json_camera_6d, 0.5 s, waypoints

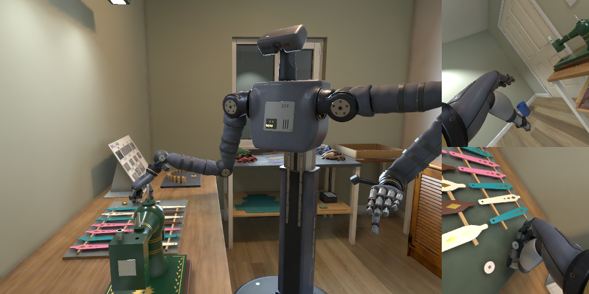R -355 254 1270, 1 99 15, -84 9 -54, 15, tips 17 26 106, 17 68 108, 6 44 74, -10 40 66, -21 39 60. L 397 192 729, -43 78 -46, 42 62 66, 96, tips 15 12 123, 21 -106 124, 4 -106 125, -13 -107 122, -28 -104 102. Base. Camera 459, -1 -99 -16
{"right": {"position": [-0.355, 0.254, 1.270], "rotation": [0.545, 0.124, -0.829, -0.839, 0.092, -0.537], "gripper": 0.015, "thumb": [0.017, 0.026, 0.106], "index": [0.017, 0.068, 0.108], "middle": [0.006, 0.044, 0.074], "ring": [-0.010, 0.040, 0.066], "little": [-0.021, 0.039, 0.060]}, "left": {"position": [0.397, 0.192, 0.729], "rotation": [-0.799, -0.091, 0.594, 0.422, 0.619, 0.662], "gripper": 0.096, "thumb": [0.015, 0.012, 0.123], "index": [0.021, -0.106, 0.124], "middle": [0.004, -0.106, 0.125], "ring": [-0.013, -0.107, 0.122], "little": [-0.028, -0.104, 0.102]}, "base": [0.000, 0.000, 0.000]}

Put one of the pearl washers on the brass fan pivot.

{"right": {"position": [-0.355, 0.254, 1.270], "rotation": [0.545, 0.124, -0.830, -0.839, 0.091, -0.537], "gripper": 0.006, "thumb": [0.018, 0.031, 0.106], "index": [0.019, 0.060, 0.107], "middle": [0.006, 0.044, 0.074], "ring": [-0.010, 0.040, 0.066], "little": [-0.021, 0.039, 0.060]}, "left": {"position": [0.397, 0.192, 0.729], "rotation": [-0.799, -0.091, 0.594, 0.422, 0.619, 0.662], "gripper": 0.096, "thumb": [0.015, 0.012, 0.123], "index": [0.021, -0.106, 0.124], "middle": [0.004, -0.106, 0.125], "ring": [-0.013, -0.107, 0.122], "little": [-0.028, -0.104, 0.102]}, "base": [0.000, 0.000, 0.000]}
